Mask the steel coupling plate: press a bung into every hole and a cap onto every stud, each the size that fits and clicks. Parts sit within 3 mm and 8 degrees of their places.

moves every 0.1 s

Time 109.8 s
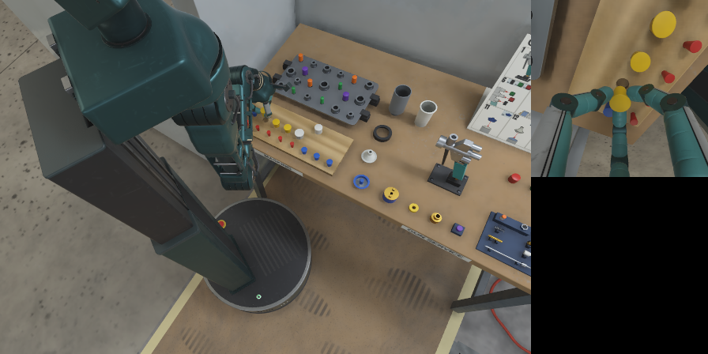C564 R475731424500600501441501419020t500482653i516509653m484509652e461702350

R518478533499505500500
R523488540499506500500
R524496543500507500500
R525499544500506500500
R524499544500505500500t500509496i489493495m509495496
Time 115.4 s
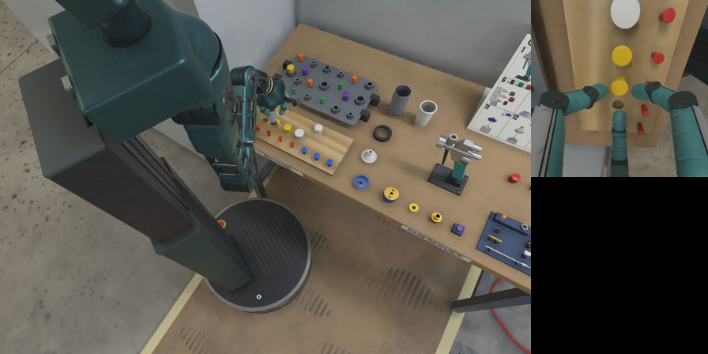C564 R484732416501600500414501449035t500474652i522513652m478513652e461702348

R501510500
R501519500
R500521500
R500516500
R500509500
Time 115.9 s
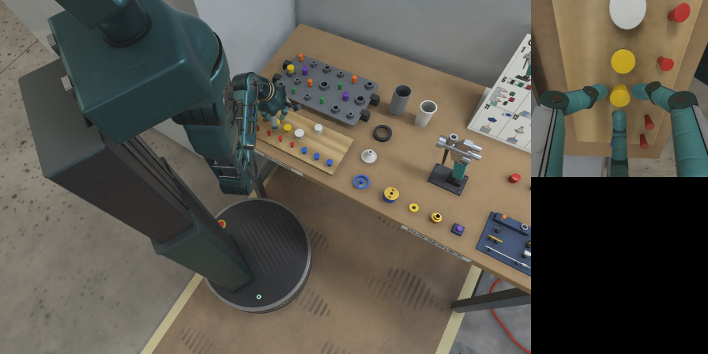C564 R484739416500600500414500449035t500474652i522513652m478513652e461702345

hold
hold
hold
R500502500t500505500i497498500m504498500
R500503500
Rt500505500i497498500m504498500
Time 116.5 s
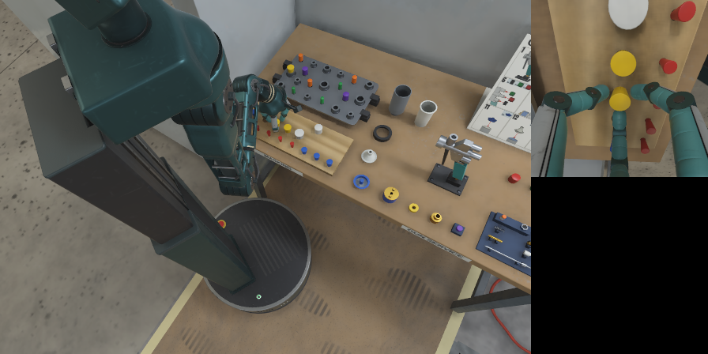C564 R484741416500600500414500449029t500478653i520512652m480511652e460702345

Rt500505500i497498500m504498500
R500500500t500505500i497498500m504498500
R500499500t500505500i497498500m504498500
R500492500t500501499i499500499m501499499
R500484500t500504498i495497498m506497497
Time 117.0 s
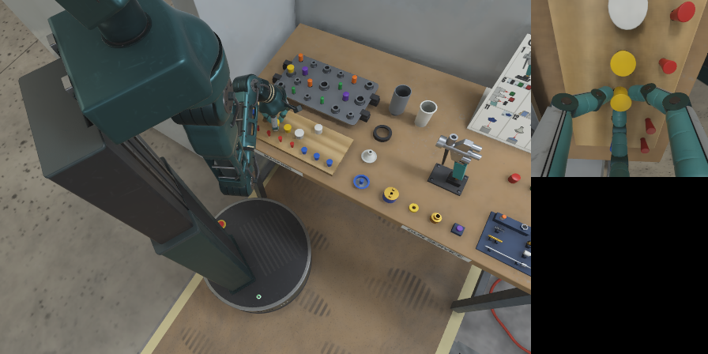C564 R484741416500600500414500449022t500482653i518510653m483510653e460702345

R503474503500501500500t500508496i491495496m510494495
R509468507500502500500t500509496i489494495m511494495
R521470516500504500500
R532479524499504500500
R539489529499505500500
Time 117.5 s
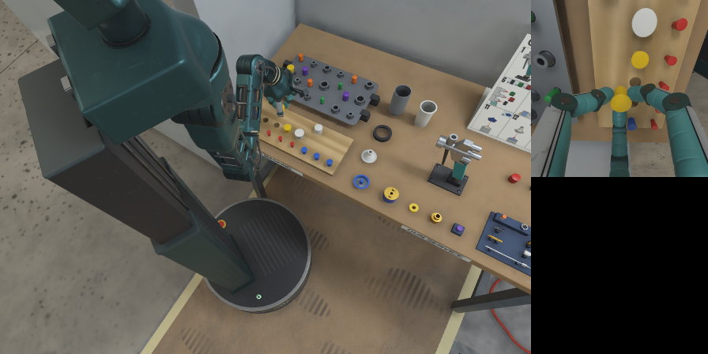C564 R492726423500600500412500453020t500483652i517510652m484509652e463701358

R541496531500505500500
R542499531500504500500
R542499531
R541499531501503499500
R541500531501504499500
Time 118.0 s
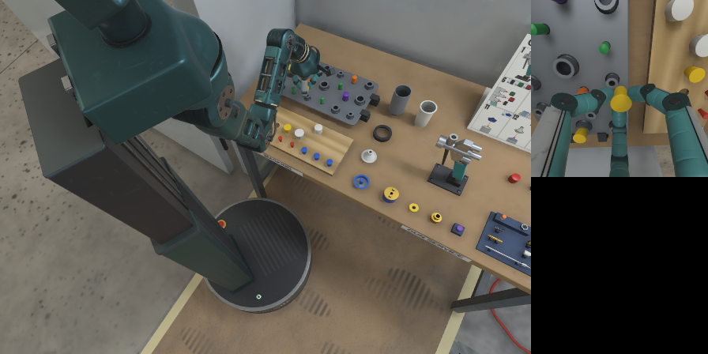C564 R514725439500600500409499459020t500483652i517510652m484509652e474695378

R538500528501504499500
R532500524501503499500
R523500518501503499500
R515500512
R507500506
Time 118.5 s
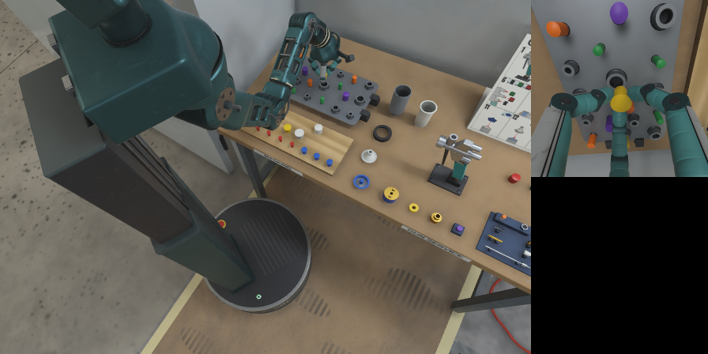C564 R528725451500600500406500465020t500483652i517510652m484509652e483687389

R502500502500501500500
R500499500
hold
R500502500t500511495i487492493m514493493
R500512500t500519489i476486484m524486484
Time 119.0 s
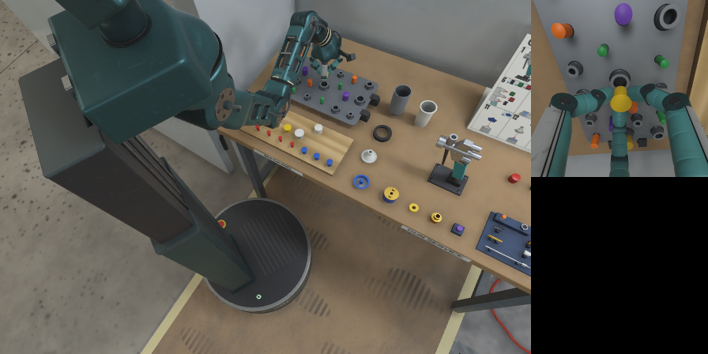C564 R529725452500600500406500465019t500483652i517510652m485509652e483687390

R500521500t500527483i467481475m533481474
R500521500i467481475
R500517500
R500519500
R500522500
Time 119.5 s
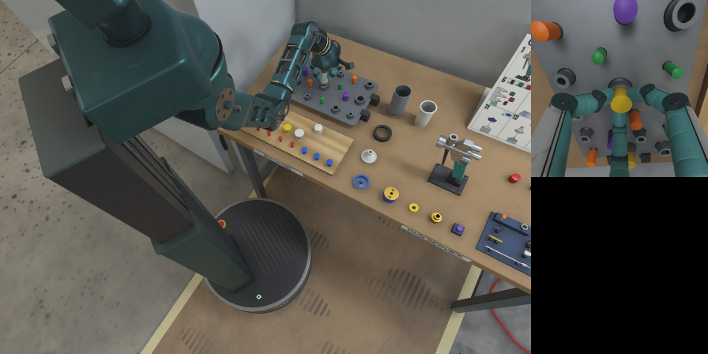C564 R529735452500600500406500465017t500485651i516509651m486508651e482688388

R500517499
R499514499
R500506500499500501500
R500498500
R499496500
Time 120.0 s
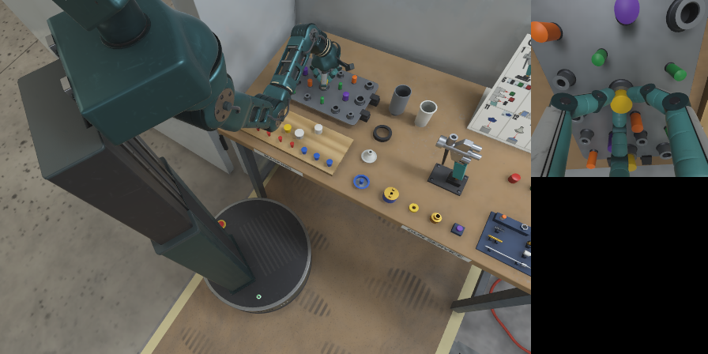C564 R529735452500600500406500465017t500485651i516509651m486508651e482688388

hold
hold
R500498500t500520488i474485483m526485482
R500500500t500507497i491495496m510494496
Rt500499500i500500501m500500501
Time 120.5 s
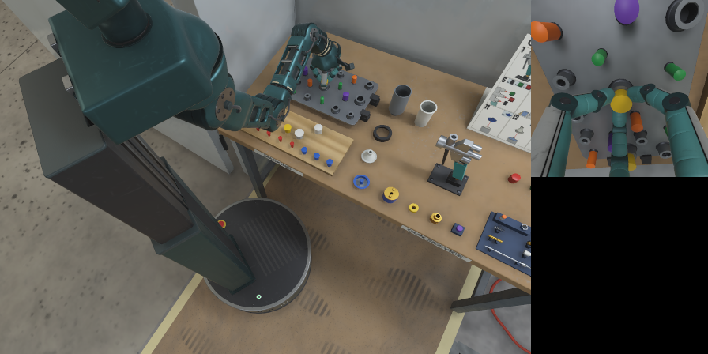C564 R529735452500600500406500465018t500484651i517510651m485509652e482688388

Rt500499500i501500500m499500500
Rt500499499i501500499m499501499
Rt500499499i501501499m499501499
Rt500495500i504502500m496502500
R500499499t500494501i505503501m495503500
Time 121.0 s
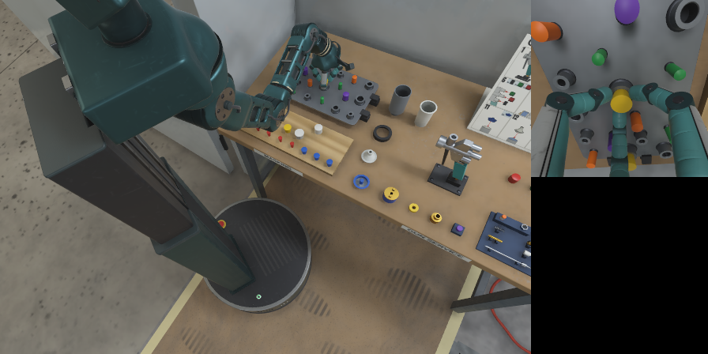C564 R529735452500600500406500465025t500480651i520511651m482510652e482688388

R500492499t500495501i504502501
R498484498t500497501i501500501m497502501
R490482490
R480486478t500499500
R471492467t500499500
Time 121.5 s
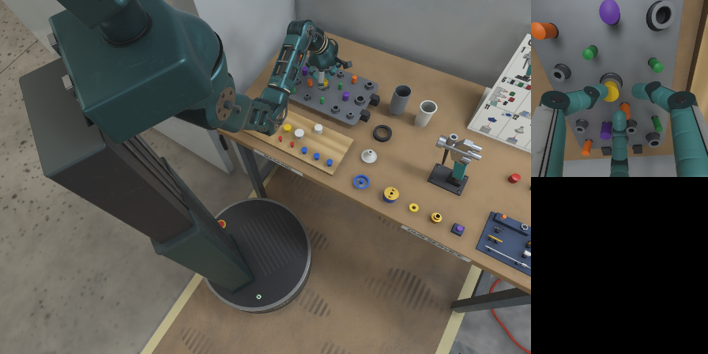C564 R525729447500600501406501465035t500475652i523513653m477513653e480691384

R465496460
R463500457
R463501458
R463501458
R463502458
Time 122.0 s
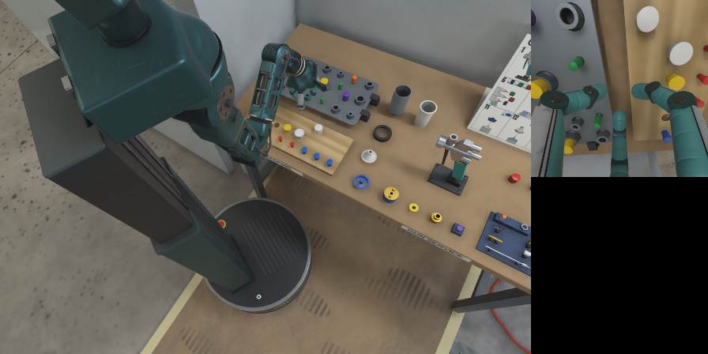C564 R507728425501600501406501465035t500474652i522513653m477513653e468700364

R467506462
R472509468
R480510478
R488509487
R495506494
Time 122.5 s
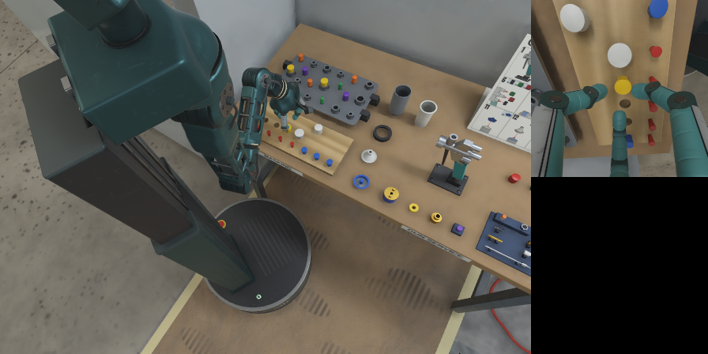C564 R495731410501600501406501465035t500474652i522513653m477513653e461702347

hold
hold
R500500500
R500501500
R500510500
R500519500
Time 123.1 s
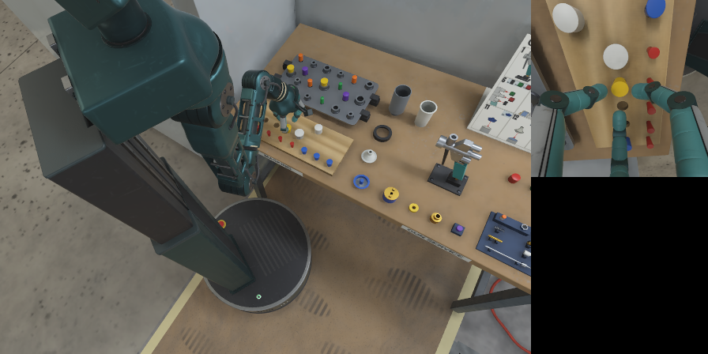C564 R494734410500600500406500465035t500474652i522513653m477513653e460702345

R500520500
R499515500
R500508500
R500503500
hold
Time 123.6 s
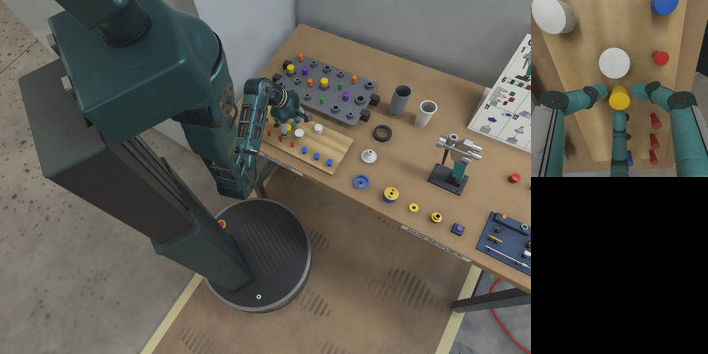C564 R494740410500600500406500465035t500474652i522513653m477513653e460702343

hold
R500501500t500505500i495497500m505497500
R500502500
R500502500t500505500i495497500m505497500
Rt500505500i495497500m505497500
Rt500505500i495497500m505497500
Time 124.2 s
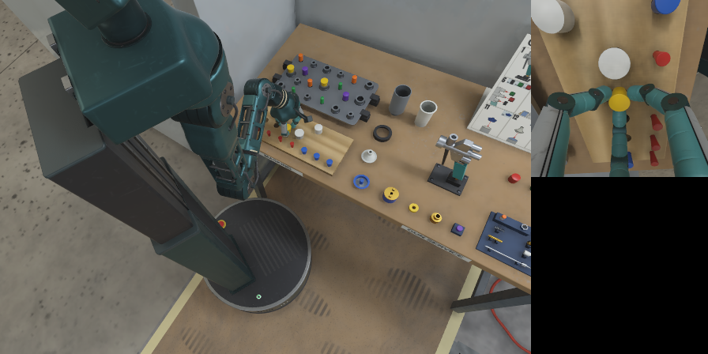C564 R494741410500600500406500465023t500480653i517510653m483510653e459702343

R500499500t500499500i499500500m503498500
R500493500t500503498i495497497m505497497
R501484500t500507497i491495495m509495495
R504474502500502500500t500507497
R510467504500504500500m507496496
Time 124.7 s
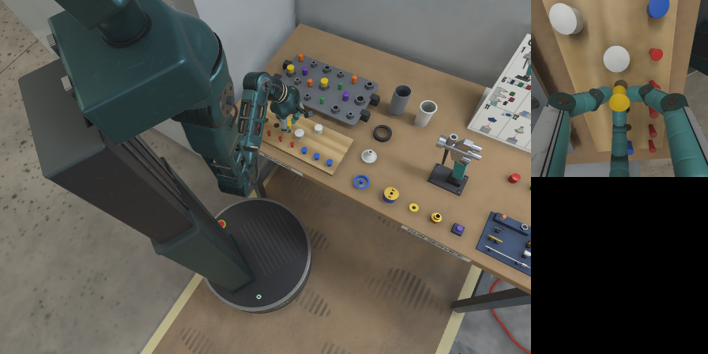C564 R495733410500600501406501467020t500481652i516509653m485509653e460702345

R525471508500505500500
R539479512499505500500i491495496m508495496
R546489515499505500500i492495496m507496497
R549496516500504500500m508495496
R550500516500504500500t500507497i490494495m509495495
